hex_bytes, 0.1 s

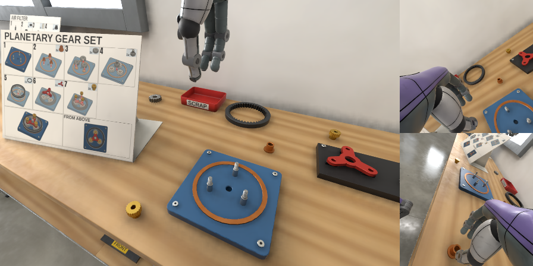R 308 277 8, 0 100 -1, -69 0 72, 30, tips 15 24 124, 24 68 125, 6 68 125, -10 41 66. L 5 73 255, 0 100 0, -44 0 -90, 30, tips 15 -24 124, 24 -68 125, 6 -68 125, -10 -40 66. Base. Head 26 36. Camera 335, 0 59 80, 100 0 0

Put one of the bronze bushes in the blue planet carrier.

7FB7FB847800800800B59800800800800800800800800800800800800800800800800800800B548008008008007F2804800800800800800800800800800800800
